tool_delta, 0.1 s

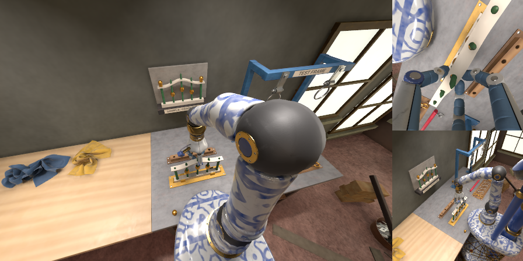R 7 557 339, 2 99 -11, -23 11 97, 19, tips 0 -24 146, 11 10 143, -10 10 143. Base. Camera 729, 0 72 69, 100 0 0

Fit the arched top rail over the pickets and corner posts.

R500501506500500500485t500515494i492491494m508491494 B500500500
